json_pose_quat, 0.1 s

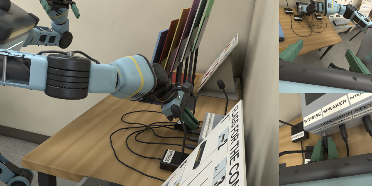R 765 -149 48, 70 -5 -72, -38 -87 -31, 12. L 300 202 355, 39 -77 -50, -84 -52 14, 110. Camera 489 -965 434, 11 94 -33, 99 -9 6
{"right": {"position": [0.765, -0.149, 0.048], "rotation": [0.073, -0.894, 0.243, -0.369], "gripper": 0.012}, "left": {"position": [0.300, 0.202, 0.355], "rotation": [0.295, 0.771, -0.393, 0.406], "gripper": 0.110}}

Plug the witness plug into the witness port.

{"right": {"position": [0.783, -0.156, 0.048], "rotation": [0.074, -0.891, 0.242, -0.376], "gripper": 0.006}, "left": {"position": [0.302, 0.202, 0.354], "rotation": [0.296, 0.771, -0.392, 0.405]}}
